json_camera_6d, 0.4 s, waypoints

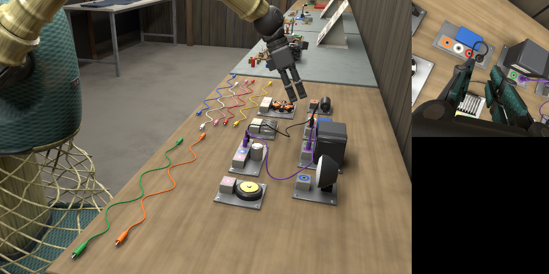R 277 -135 1107, 41 89 21, -17 30 -94, 30. Base. Camera 501, 0 -90 -44
{"arm": {"position": [0.277, -0.135, 1.107], "rotation": [0.897, -0.347, -0.272, -0.167, 0.304, -0.938], "gripper": 0.030}, "base": [0.000, 0.000, 0.000]}

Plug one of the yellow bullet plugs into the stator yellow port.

{"arm": {"position": [0.232, -0.181, 1.101], "rotation": [0.967, -0.111, 0.230, 0.244, 0.131, -0.961], "gripper": 0.030}, "base": [0.000, 0.000, 0.000]}
